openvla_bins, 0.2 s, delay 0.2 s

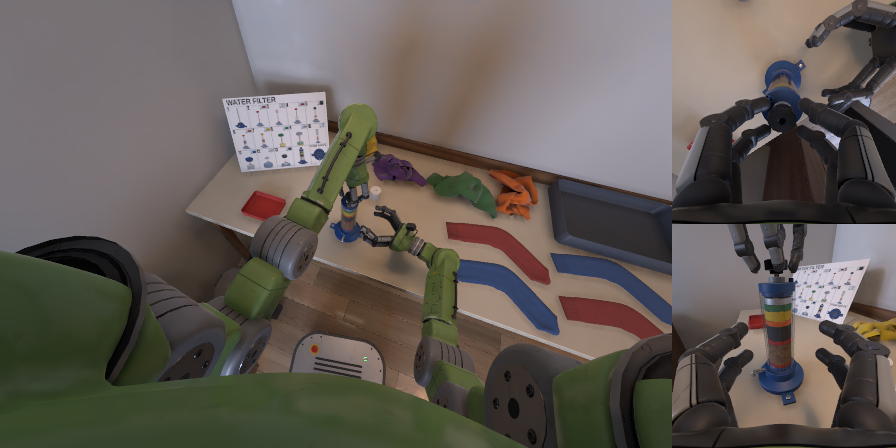R 119 -9 771, -82 -49 30, 57 -70 43, 78, tips 18 -47 147, 18 47 147, -18 47 147, -18 -47 147. L 46 -88 714, 0 53 85, 49 74 -46, 30, tips 18 23 147, 18 -23 146, -18 -23 147, -18 23 147. Base. Camera 787, 0 -52 -85

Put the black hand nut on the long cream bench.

128 128 128 128 128 128 158 128 128 128 128 128 128 128 128 128 128 128 128 128 128 128 128 173 201 59 128 128 128 128 128 128 128 128 128 128 128 128 128 128 128
